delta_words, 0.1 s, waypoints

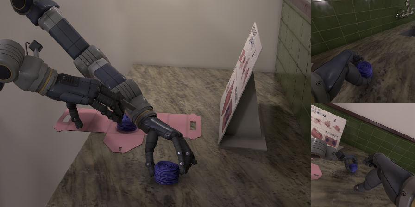R -113 391 1053, 35 88 31, 94 -34 -9, 81, tips 15 -1 125, 21 95 126, 4 95 126, -12 95 122, -27 96 107. L 44 533 1093, 5 83 -56, -89 29 34, 60, tips 16 -12 125, 21 -93 127, 4 -81 126, -12 -84 122, -28 -104 102. Base. Camera 1470, 1 32 95, 100 -4 0

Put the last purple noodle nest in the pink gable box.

R right 1 ccw 1t500500500i500501500m500500500r500500500l499500500 L up 18 tipaway 0 close 14t499490499i500500500m501510498r500500500l500500500 B501500500
